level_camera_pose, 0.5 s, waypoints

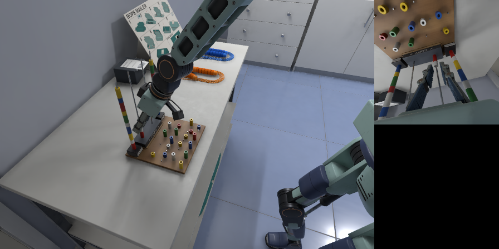R -162 510 522, -47 87 17, -35 -1 -94, 23. Camera 1379, -1 70 72, 100 1 0
R459627381453587517465499406023

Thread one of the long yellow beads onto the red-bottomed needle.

R496631351453587517465499406023
